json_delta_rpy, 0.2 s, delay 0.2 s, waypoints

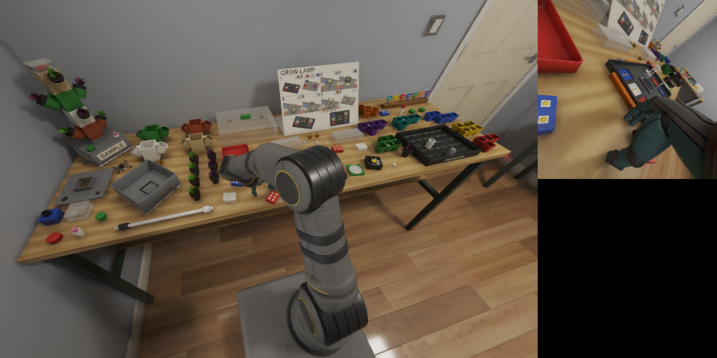R 481 34 12, 0 0 -100, 31 -95 0, 53, tips 12 8 104, 17 74 105, 3 73 105. Base. Camera 16 138 603, 65 -18 -74, -26 -96 0

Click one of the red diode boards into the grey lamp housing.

{"arm": {"position": {"x": 0.0, "y": 0.0, "z": 68.0}, "rotation": {"roll": 0.4, "pitch": 0.1, "yaw": 0.2}, "grip": 0.74, "thumb": {"thumb_x": 0.2, "thumb_y": -5.0, "thumb_z": -0.1}, "index": {"index_x": 0.0, "index_y": 1.6, "index_z": 0.0}, "middle": {"middle_x": 0.0, "middle_y": 1.2, "middle_z": 0.3}}}
